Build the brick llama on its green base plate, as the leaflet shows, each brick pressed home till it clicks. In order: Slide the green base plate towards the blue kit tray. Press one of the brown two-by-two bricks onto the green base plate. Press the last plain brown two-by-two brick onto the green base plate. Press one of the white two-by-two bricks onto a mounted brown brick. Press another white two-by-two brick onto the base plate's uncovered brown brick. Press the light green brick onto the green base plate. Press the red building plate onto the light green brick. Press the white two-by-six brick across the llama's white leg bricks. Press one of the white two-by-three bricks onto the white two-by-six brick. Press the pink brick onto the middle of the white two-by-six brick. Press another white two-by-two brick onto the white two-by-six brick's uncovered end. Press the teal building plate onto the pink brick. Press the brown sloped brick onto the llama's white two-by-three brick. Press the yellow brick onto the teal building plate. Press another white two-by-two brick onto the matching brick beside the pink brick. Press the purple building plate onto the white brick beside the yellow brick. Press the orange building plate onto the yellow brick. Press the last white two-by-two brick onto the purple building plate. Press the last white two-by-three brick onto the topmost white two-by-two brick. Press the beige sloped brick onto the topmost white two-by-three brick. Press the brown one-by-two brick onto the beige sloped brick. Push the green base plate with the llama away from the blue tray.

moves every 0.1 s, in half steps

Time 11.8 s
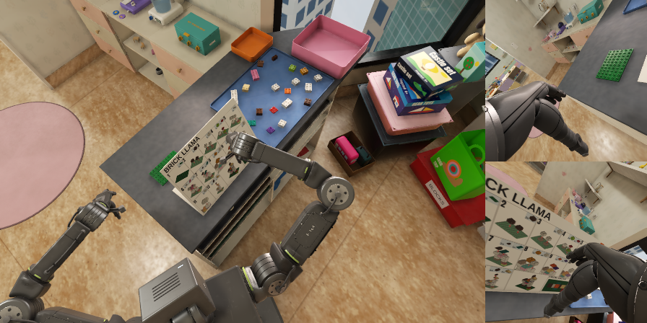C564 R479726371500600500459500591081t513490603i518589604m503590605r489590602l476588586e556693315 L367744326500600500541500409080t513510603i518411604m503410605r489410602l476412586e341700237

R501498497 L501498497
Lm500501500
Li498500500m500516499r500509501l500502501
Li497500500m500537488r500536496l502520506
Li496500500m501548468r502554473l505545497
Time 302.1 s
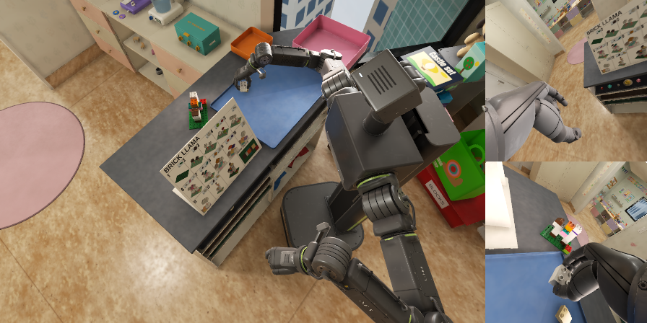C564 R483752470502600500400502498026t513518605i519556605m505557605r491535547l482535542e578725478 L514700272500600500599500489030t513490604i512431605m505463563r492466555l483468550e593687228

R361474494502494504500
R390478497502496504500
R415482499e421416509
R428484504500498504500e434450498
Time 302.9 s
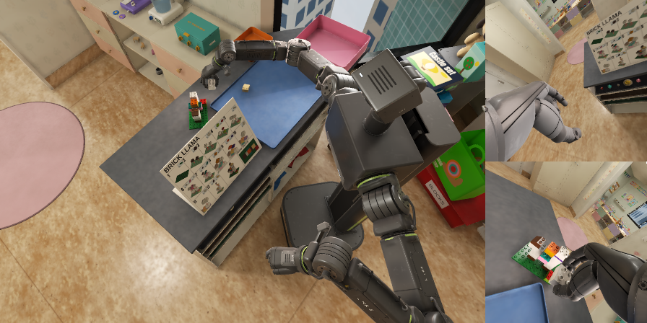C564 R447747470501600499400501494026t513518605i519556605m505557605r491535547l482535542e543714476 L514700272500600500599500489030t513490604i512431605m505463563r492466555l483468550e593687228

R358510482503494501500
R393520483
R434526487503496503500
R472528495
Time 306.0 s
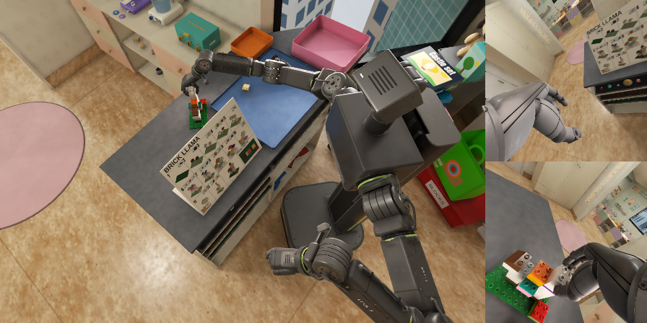C564 R425755467500600501400500490026t512518604i519556605m505557605r491536547l482535542e521718459 L514700271500600500599500489030t513490604i512431605m505463563r492466555l483468550e593687228

R503498501t500499500i500501500m500501500
R502496499t500499500m500501500
R502482499t500498500i500502500m500502500
R510464502t500498500i500502500m500502500
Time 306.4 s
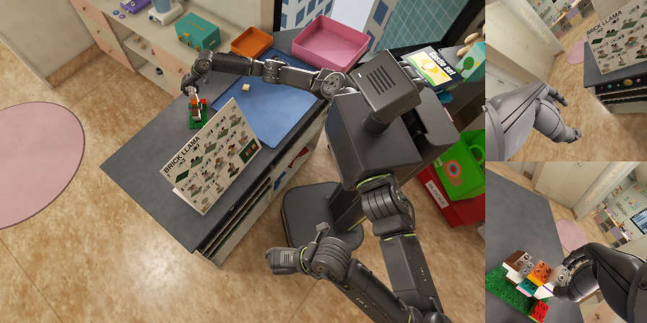C564 R425755467500600500400500490031t512515605i520558605m505558605r491536547l482535542e521718459 L514700272500600500599500489030t513490604i512431605m505463563r492466555l483468550e593687228

R543450510500502500500t500495500i500507500m500506500r500499501l500499501
R584450519500506500500t500491500i500512500m500511500r500498503l501498502
R621466529500512500500i500512500m500512500r500498505l500499504
R640484532498516501500t501495500l500499503e643458602
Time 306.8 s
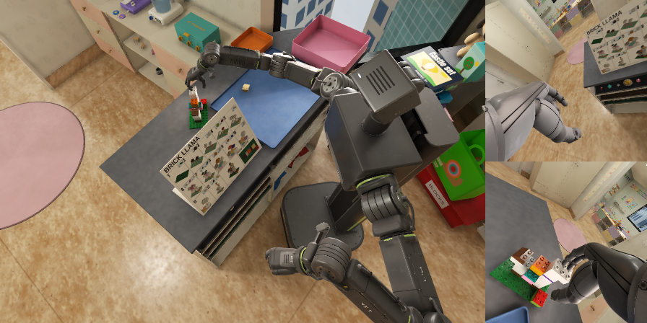C564 R436747470500600501400500494048t512508605i520569606m505568605r491534550l482534544e532717469 L514700271500600500599500489030t513490604i512431605m505463563r492466555l483468550e593687228

R634500528497516499500l500499505e639420593
R616506522499514498500r500500502e615358577
R598510515498512496500e574288547 Le498498501
R599524523498514496500r500500502e543266514
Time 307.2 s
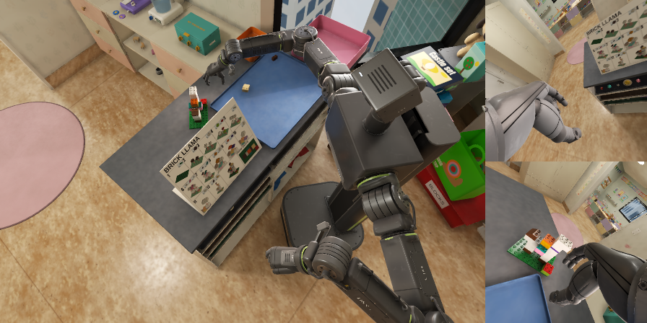C564 R456748475499600502400499503054t513506605i520572605m505572605r491534553l482532549e554697483 L514700272500600500599500489030t513490604i512431605m505463563r492466555l483468550e593686228

R610540544497520497500r500500502
R617558572497526497500
R614570589497526499500l500500501
R602580591497522499500r500500501
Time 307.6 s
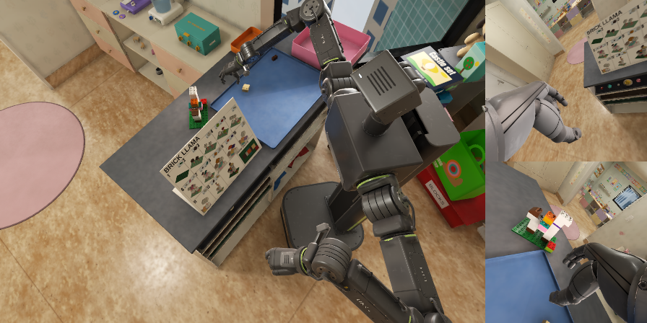C564 R474757484500600501401500515054t513506605i520572605m505572605r492534555l482532550e558670482 L514700271500600500599500489030t513490604i512431605m505463563r492466555l483468550e593687228

R591584587497518499500
R574572573499514498500
R555556553
R533532532502506499500
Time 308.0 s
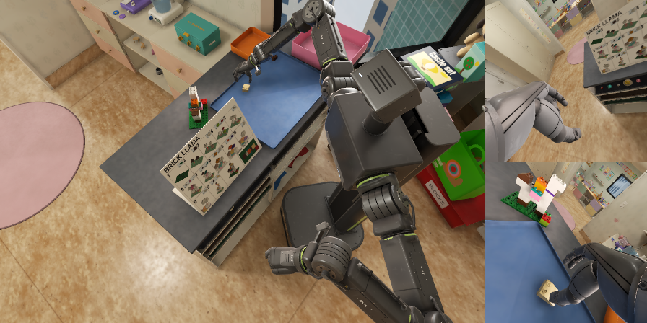C564 R487769497500600499403500524054t513506605i520572605m505572605r492534556l482532550e561673483 L514700272500600500599500489030t513490604i512431605m505463563r492466555l483468550e593687228

R517514514
hold
hold
hold
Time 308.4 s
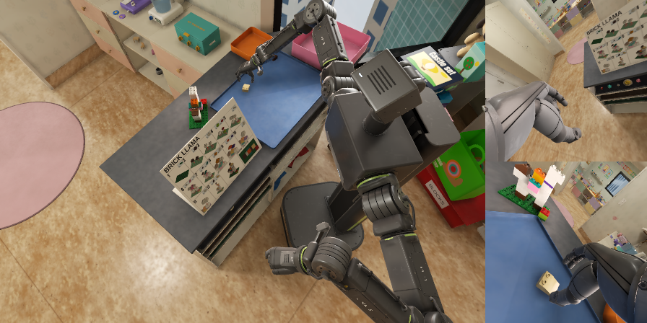C564 R489771499500600500403500525054t513506605i520572605m505572605r492534556l482532550e563674484 L514700272500600500599500489030t513490604i512431605m505463563r492466555l483468550e593687228

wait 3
R504498500
hold
hold
R502498499
hold
hold
R502498499
hold
hold
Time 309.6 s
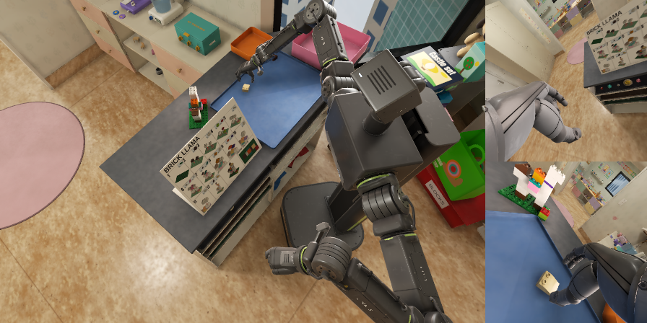C564 R489771499500600500403500525054t513506605i520572605m505572605r492534556l482532550e563674484 L514700272500600500599500489030t513490604i512431605m505463563r492466555l483468550e593687228

R498524501500498500500t500505500i500496500m501495500
R496550502
R496570502i500496500m500495500
R498570501t500504500i500495500m500495500
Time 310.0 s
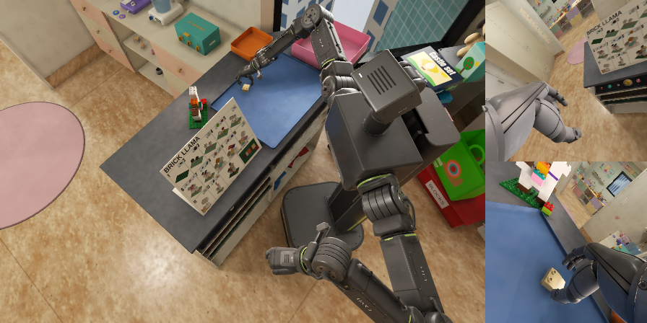C564 R488779499500600500403500524045t513510605i520568605m505567605r492534556l482532550e562680484 L514700272500600500599500489030t513490604i512431605m505463563r492466555l483468550e593687228

R498552501t500504500i500495500m500495500
R500534500t500504500i500495500m500495500
R500516500500500500500t500504500i500495500m500495500
Rt500504500i500495500m500495500
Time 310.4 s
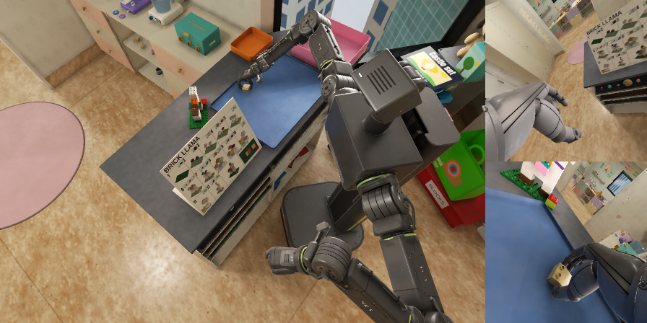C564 R488786499500600500403500524034t513515605i520562606m505561605r492534556l482532550e561687485 L514700272500600500599500489030t513490604i512431605m505463563r492466555l483468550e593687228

Rt500504500i500494500m500495500
R502498499t500505500i500494500m500495500
Rt499500500i500494500m500499500
Rt500506499i500497499m500497499
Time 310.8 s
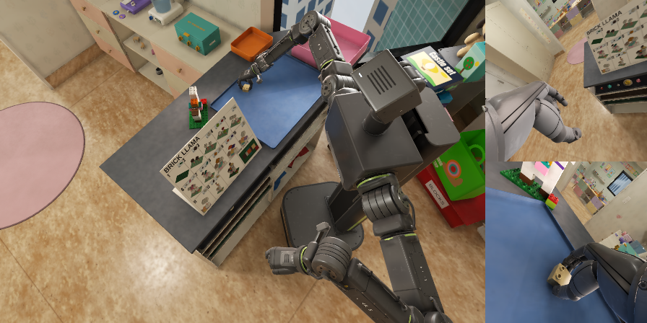C564 R488786499500600500403501524029t513516605i520557606m505558606r492534556l482532550e560687485 L514700272500600500599500489030t513490604i512431605m505463563r492466555l483468550e593687228

Rt501518496i499493498m500493497r500500498l501501498
Rt503529490i498489496m499488495
Rt503531489i498486495m499487494r500500497
Rt503530489i498484495m499485494l501500498
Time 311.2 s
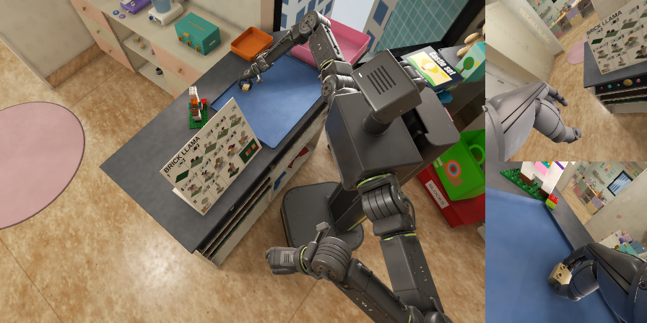C564 R488786499500600500403501524026t513519604i519558605m505557605r492534553l482533548e560687485 L514700272500600500599500489030t513490604i512431605m505463563r492466555l483468550e593687228

Rr500500498
Rr500500498l500500498
R502490499r500500498l500500498
R502474499
R503442501r500500498l500500498
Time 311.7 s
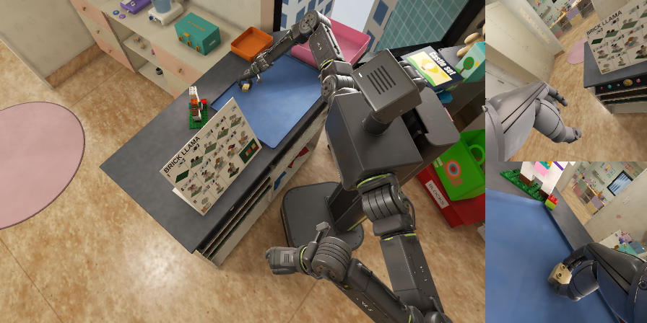C564 R488784499500600500403501524026t513519604i519557605m505557605r492533551l482533546e561686485 L514700272500600500599500489030t513490604i512431605m505463563r492466555l483468550e593687228

R505404502500496500500
R494380496501494502500
R471376484501490502500r500501498l500501498e415350438
R447386466500486500500e383362415
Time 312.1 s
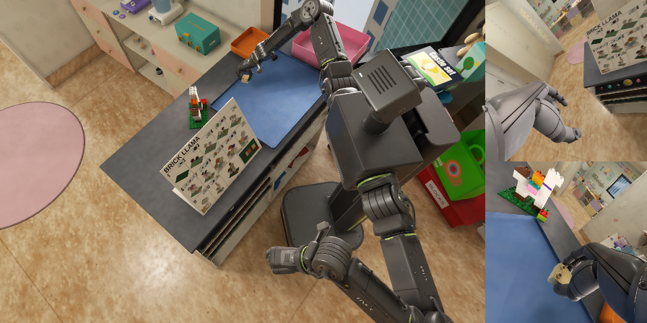C564 R487767500499600501403499523026t513519604i519557605m505557605r492534549l482534544e557667481 L514700272500600500599500489030t513490604i512431605m505463563r492466555l483468550e593687228

R418404450499482498500
R395422438497480497500
R380436433497478499500
R375444431497478499500r500501499l500501500e391484407
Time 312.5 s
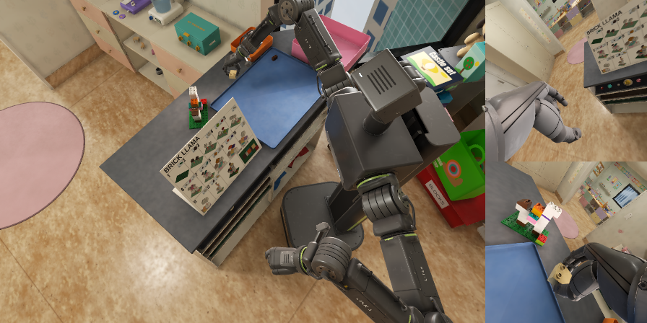C564 R471752492500600500401500512026t513519604i519557605m505557605r492534548l482534543e534652463 L514700271500600500599500489030t513490604i512431605m505463563r492466555l483468550e593686228

R373446432500478500500e417502427
R372448435500478500500e432514442
R370456435500480500500e439530454
R369468436500482500500e438548461
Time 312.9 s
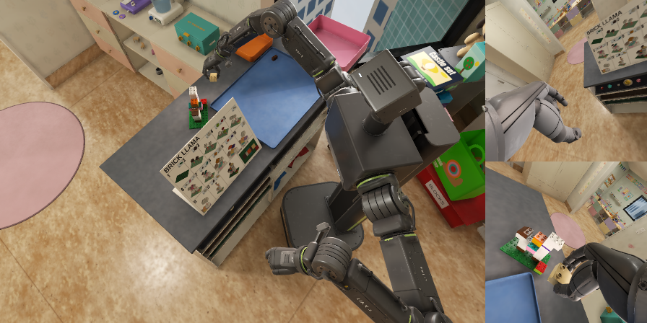C564 R449743480501600500400501498026t513519604i519557605m505557605r492535547l481535543e520653452 L514700271500600500599500489030t513490604i512431605m505463563r492466555l483468550e593687228

R369488438499484503500e437570468
R381506444499488503500e443582472
R414522461499492503500e459578485
R449530478e477562497
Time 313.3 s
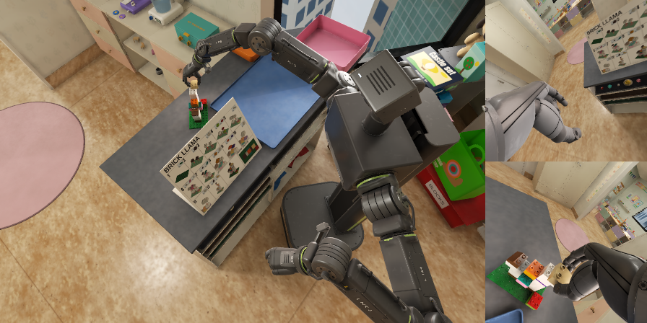C564 R428744470503600499401502490026t513519604i519557605m505557605r492535547l481535543e510666446 L514700271500600500599500489030t513490604i512431605m505463563r492466555l483468550e593687228

R480526493e491540508
R494520502e501526513
R502514504
R502512504
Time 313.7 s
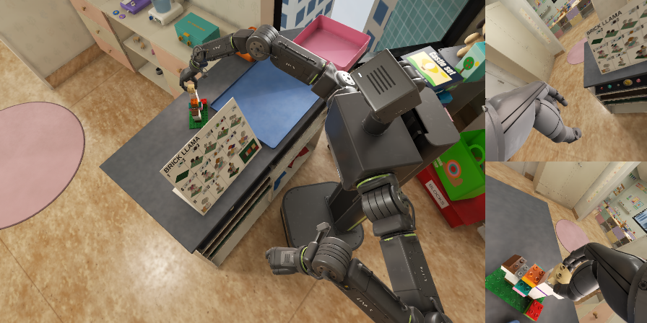C564 R425748469501600499401501490026t513519604i519557605m505557605r492535547l481535543e509671447 L514700272500600500599500489030t513490604i512431605m505463563r492466555l483468550e593687228

R503508501501500502500
R503504501e503506507
hold
hold
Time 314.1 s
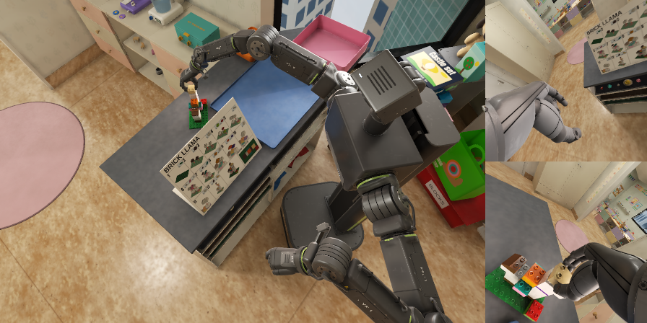C564 R425749469501600500401501490026t513519604i519557605m505557605r492535547l481535543e509672448 L514700271500600500599500489030t513490604i512431605m505463563r492466555l483468550e593687228

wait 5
R503498501
R503496501
R503494503e505500507
R505494502e508498509
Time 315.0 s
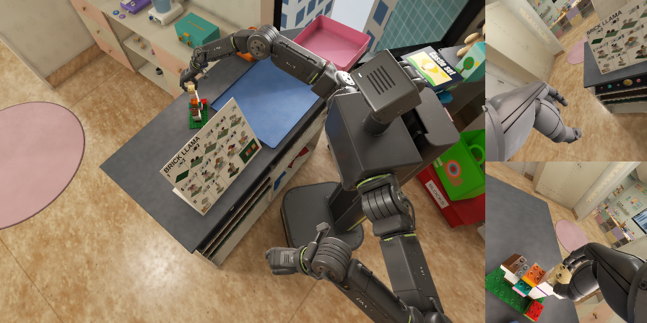C564 R425749469501600500401501490026t513519604i519557605m505557605r492535547l481535543e510671449 L514700271500600500599500489030t513490604i512431605m505463563r492466555l483468550e593687228

hold
hold
hold
hold
hold
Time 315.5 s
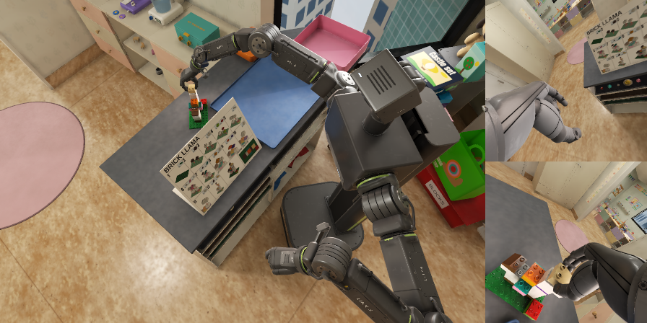C564 R426748469501600500401501490026t513519604i519557605m505557605r492535547l481535543e510671450 L514700271500600500599500489030t513490604i512431605m505463563r492466555l483468550e593687228

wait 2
R504498498498502501500
hold
R504500498498502501500
R504502498
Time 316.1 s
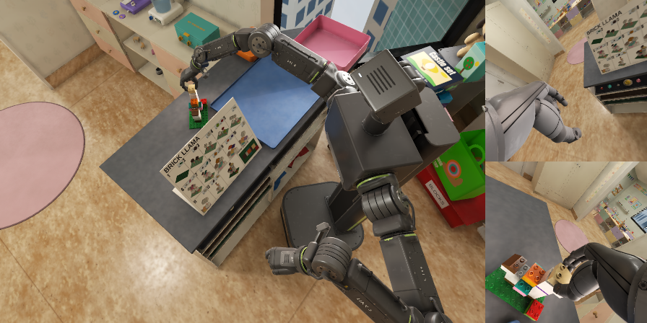C564 R426748469500600499400500491026t513519604i519557605m505557605r492535547l481535543e511671450 L514700272500600500599500489030t513490604i512431605m505463563r492466555l483468550e593687228

R504506498
R502508499
R502514499t501529490r499501500
R502518499
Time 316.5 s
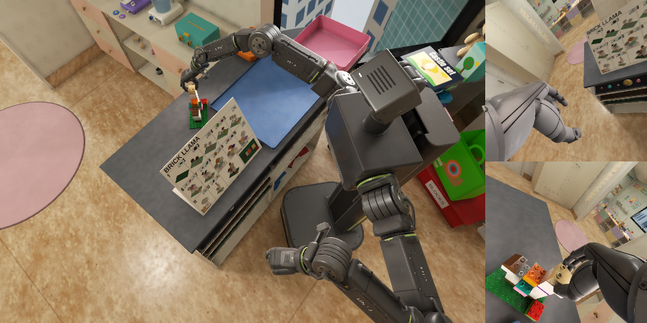C564 R426749468500600499400500491026t513519604i519557605m505557605r492535547l481535543e510672450 L514700271500600500599500489030t513490604i512431605m505463563r492466555l483468550e593687228

R503520501
R503522501
hold
hold
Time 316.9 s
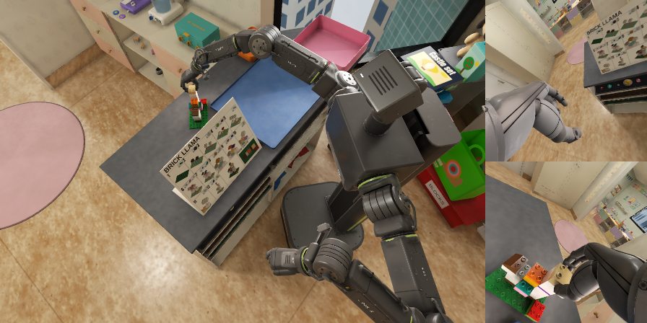C564 R426750468500600499400500491026t512519604i519557605m505557604r491536547l481535543e510673450 L515700271500600501599500489030t513490604i512431605m505463563r492466555l483468550e593686228

R501510502
R502502504t503530489i499484495m500486495
hold
R503502501
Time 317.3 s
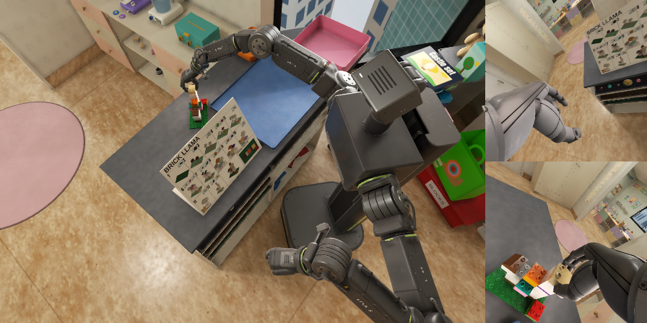C564 R426750468500600499400500491026t513519604i520557605m506557605r491536547l481535543e510672450 L514700271500600500599500489030t513490604i512431605m505463563r492466555l483468550e593687228

hold
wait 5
R503500501t501516496i499492498m499492498
R503496501t500499500i500499500m500499500
Ri500501500m500501500
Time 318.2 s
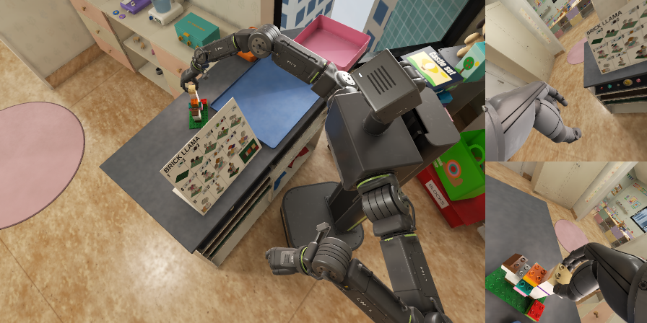C564 R426749468500600499400500491027t513518605i520557606m506557605r491536547l481535543e510672450 L514700271500600500599500489030t513490604i512431605m505463563r492466555l483468550e593687228

Rt500499500i500502500m500502500
R504494498t500499500i500502500m500502500
R504488498t500498500i500503500m500503500
R504470498t500493500i500508500m500508500r500499503l501498502
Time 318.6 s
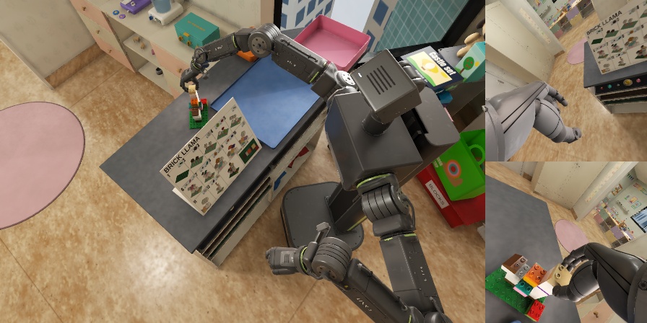C564 R426749468500600499400500491032t513515605i520560606m506560605r491536547l481535543e511671450 L514700272500600500599500489030t513490604i512431605m505463563r492466555l483468550e593687228

R506454498503500501500t500495500i500507500m500507500l500499502
R506458499t500497500r500499506l501498505
Rt500501500r500499504l500500503
R503490501t500501500r500500503l500500502
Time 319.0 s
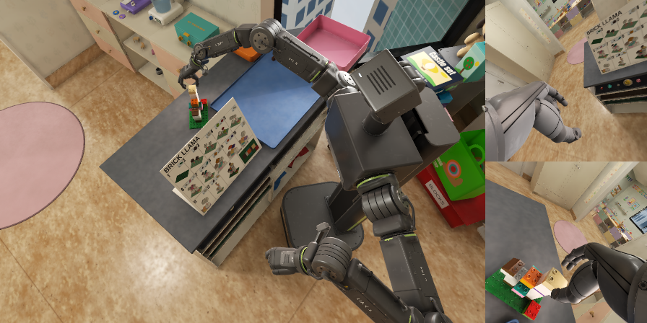C564 R426743468500600500400500491043t513511605i520567606m506567605r491534552l482533547e512666450 L514700271500600500599500489030t513490604i512431605m505463563r492466555l483468550e593687228

Rr500500502l500500501
Rl500500501
hold
Rt500505500i500495500m500495500r500499502l501499502
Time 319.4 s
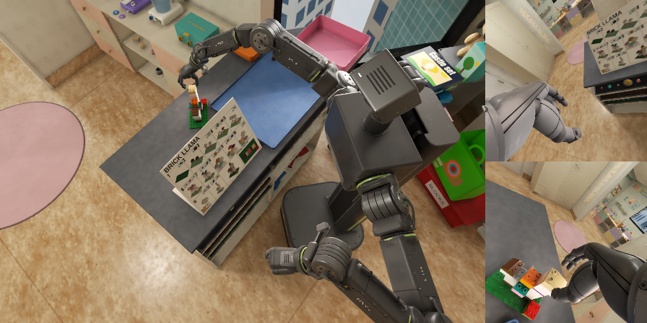C564 R426743468500600500400500491043t513512605i520567606m506567605r491534554l481534548e512666450 L514700272500600500599500489030t513490604i512431605m505463563r492466555l483468550e593687228

hold
Rt500505500i500494500m500495500
Rt500505500i500494500m500495500
Rt500505500i500494500m500495500
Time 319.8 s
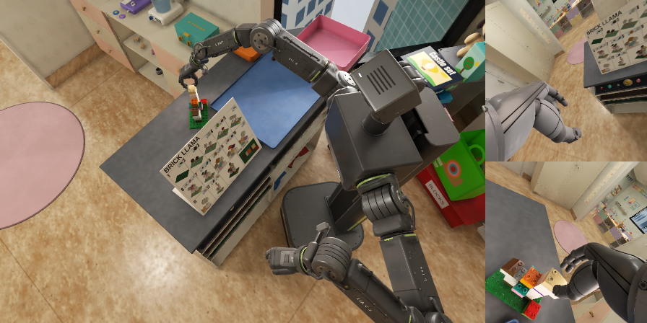C564 R426743468500600500400500491029t513518605i520559606m506560605r491533556l482532550e512666450 L514700272500600500599500489030t513490604i512431605m505463563r492466555l483468550e593687228

Rt500505500i500493500m500495500
Rt500505500i500493500m500495500
Rt500505500i500493500m500495500
Rt500505500i500493500m500495500
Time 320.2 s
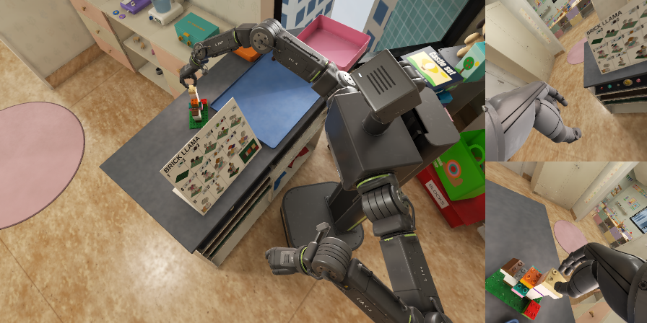C564 R426743468500600500400500491017t513523605i520551606m506554605r491533556l482532550e512666450 L514700272500600500599500489030t513490604i512431605m505463563r492466555l483468550e593687228

Rt500505500i500493500m500495500
Rt500505500i500493500m500495500
Rt500506500i500494499m500495500
Rt500506500i500495499m500495500
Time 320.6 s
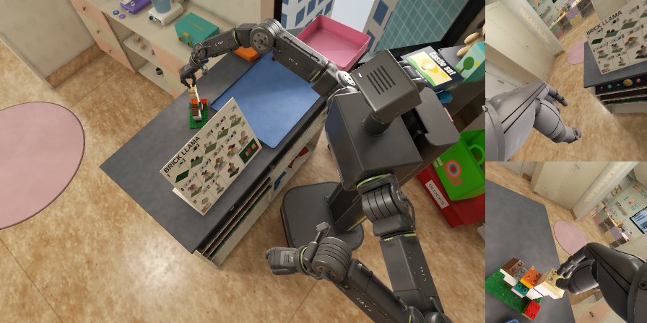C564 R426743468500600500400500491004t513530605i520543606m506548605r491533556l482532550e512666450 L514700272500600500599500489030t513490604i512431605m505463563r492466555l483468550e593687228

Rt500506500m500495500
R502500499t500506500m500494500
R502506499t500504498i499498499m499498499r500500499
R502510499t500509497i498496499m499496498r500500498l500501498
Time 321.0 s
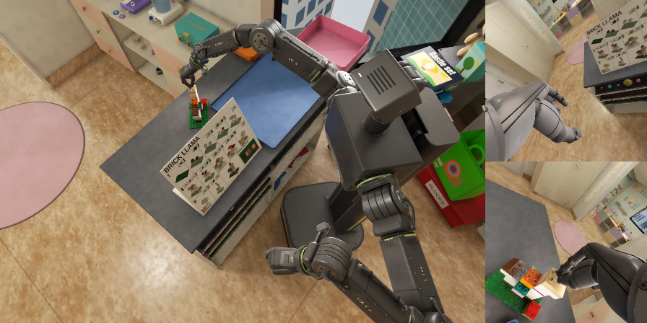C564 R426743468500600500400500491000t513534605i520542605m505543605r491533555l482532550e512666450 L514700271500600500599500489030t513490604i512431605m505463563r492466555l483468550e593687228

R503514501t500507497r500500497l500500498
R503516501t500505498i499498499m500498499
R503516501t501505499r500500498l500500498
R502516499t501505499r500501498
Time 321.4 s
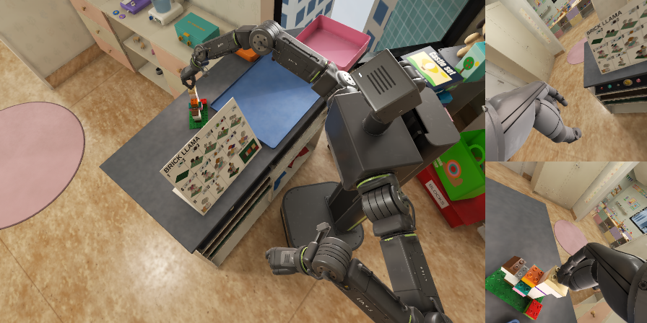C564 R426745468500600500400500491000t512535604i519541605m505543605r491533553l482533547e511668450 L514700271500600500599500489030t513490604i512431605m505463563r492466555l483468550e593687228

R502516499t501507498i500498499m500497499
R502518499t501508497i500497499r500501498l501501499
Rr500501498l501501498
Ri499494498
Rr500501498
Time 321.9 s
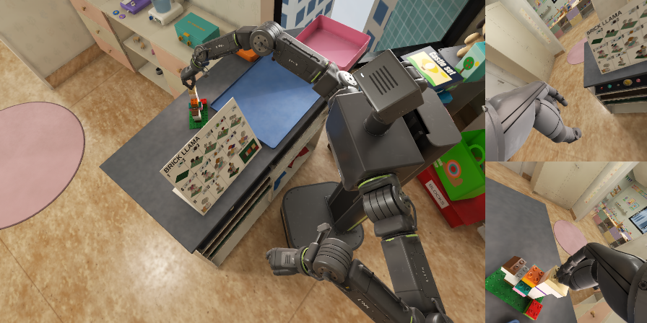C564 R426745468499600500400499491000t511536604i520539604m505543605r492535550l482534545e511669450 L514700271500600501599500489030t513490604i512431605m505463563r492466555l483468550e593686228

R503516501l500501499
R503510501
R503500501
R503486501
R504480500
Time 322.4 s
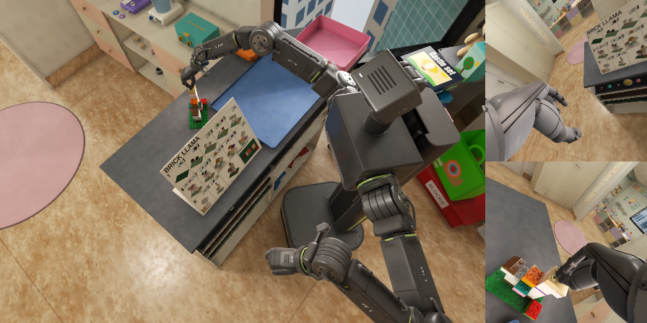C564 R426745468500600500400500491000t512536604i521539604m505543605r492536549l482535544e511668450 L514700271500600500599500489030t513490604i512431605m505463563r492466555l483468550e593687228

Rt501505499i499499500m500498499
Ri498500500l500499501
R504494498r500500501
Rr500499502
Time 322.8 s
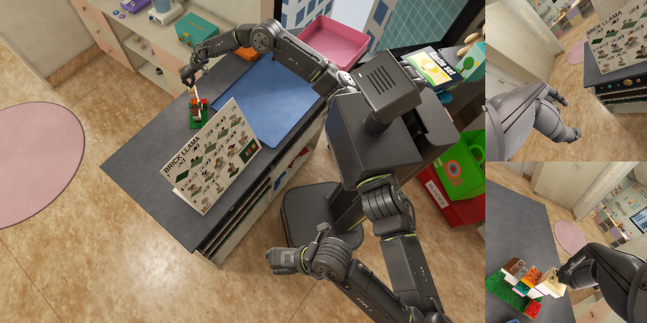C564 R426743468500600500400500491000t512536605i520540605m506543605r492535549l482534545e512666450 L514700271500600500599500489030t513490604i512431605m505463563r492466555l483468550e593687228

Rl500500501
Ri500498499
R502506499t501503499i500499500l501500501
R503514501r500500501l501499501
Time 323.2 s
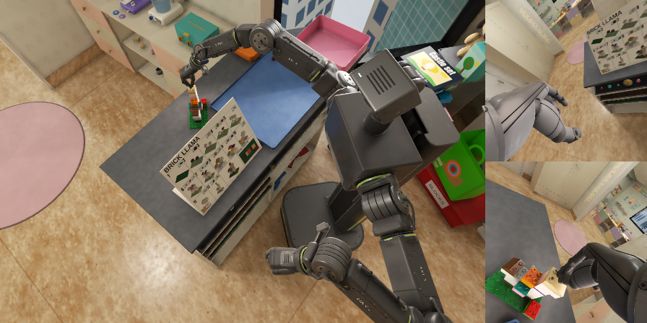C564 R426743468500600500400500491000t512535605i519540605m506543605r492535551l482534546e512666450 L514700272500600500599500489030t513490604i512431605m505463563r492466555l483468550e593687228

R503522501m499499499r500500502l501499502
R503524501
R502522499t501504499l500500501
R502524499t502507498i499498499m500496499
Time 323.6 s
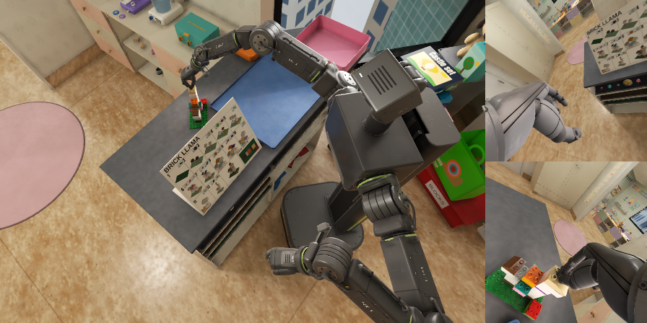C564 R426745468499600500400499491000t511536604i519540605m505543605r492534553l482533548e511668450 L515700271500600500599500489030t513490604i512431605m505463563r492466555l483468550e593687228

Rt502508497i499495498r500500498l500501498
R501526502
Rr500500498
Rt503507498r500500498l500500498
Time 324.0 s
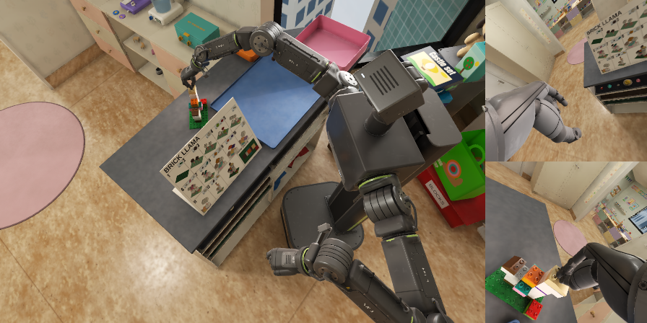C564 R426746468499600500400499491000t510536604i520538604m505543606r492534550l482534545e511669450 L515700271500600501599500489030t513490604i512431605m505463563r492466555l483468550e593686228

R503518501
R503508501r500501498l500501498
R501496502
R503482501
R503480501
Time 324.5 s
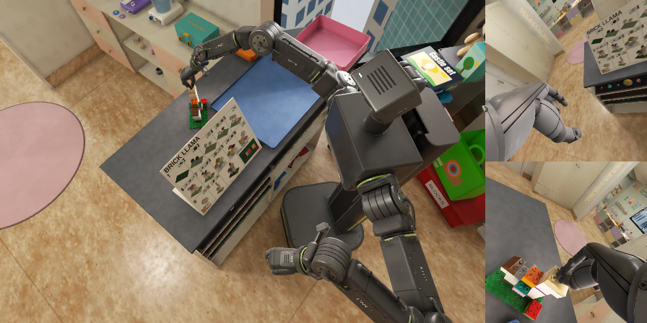C564 R426745468500600500400500491000t511536604i519538604m505543606r492535549l482535544e511668450 L514700272500600500599500489030t513490604i512431605m505463563r492466555l483468550e593687228

Rt502504499i500502501m500498499l500499501
Rr500499502l500499502
R504496498i500501500r500499503l500499503
Rt502505498
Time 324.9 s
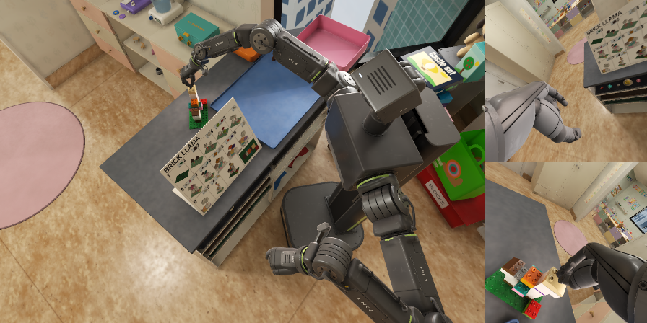C564 R426743468500600500400500491000t512536604i520541605m506543606r492535550l482534545e512666450 L514700271500600500599500489030t513490604i512431605m505463563r492466555l483468550e593687228

hold
R502498499t501504499i500501500r500500501l501500501
R502496499t501494501i502511503m500507501r500500502
R502494499t501481501i503524503m501520500l501499502
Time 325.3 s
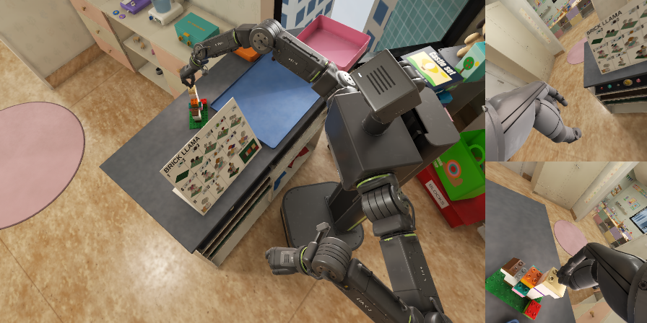C564 R426743468500600500400500491000t512534605i520543606m506546606r492534553l482534547e512666450 L514700272500600500599500489030t513490604i512431605m505463563r492466555l483468550e593687228

Rt501474500i501530501m500523500r500500502l500499502
Rt501478499i500522499m499521499r500500502l500499502
Ri498511497m499512499
Ri499506498l500500501
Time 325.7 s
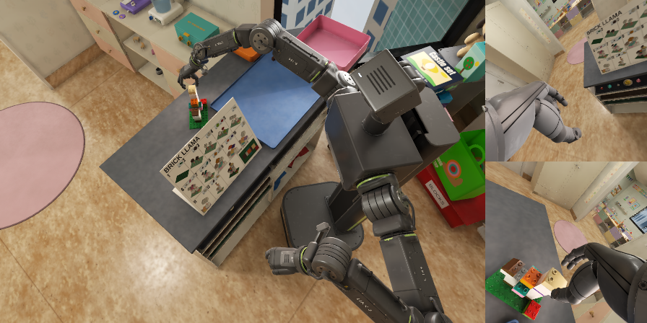C564 R426743468500600500400500491047t513510604i520568606m505570605r492534555l482533549e512666449 L514700272500600500599500489030t513490604i512431605m505463563r492466555l483468550e593687228

Rr500500501
Rt500499500
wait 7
R503504501
R502518504500502500500
